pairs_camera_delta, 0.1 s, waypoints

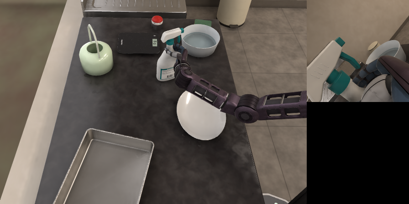R 75 -237 1234, -67 -53 52, 74 -46 50, 32, tips 13 16 105, 18 60 106, 3 62 106, -10 71 102, -23 72 91. Camera 996, 2 -63 -78

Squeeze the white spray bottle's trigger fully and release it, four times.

position x=+0 y=+0 z=+0 rotation rx=-0.6 ry=-0.3 rz=-0.6 grip=-6 thumb thumb_x=+0 thumb_y=+5 thumb_z=-1 index index_x=+0 index_y=-2 index_z=-1 middle middle_x=+0 middle_y=+1 middle_z=+0 ring ring_x=+0 ring_y=+0 ring_z=+0 little little_x=+0 little_y=-1 little_z=+0
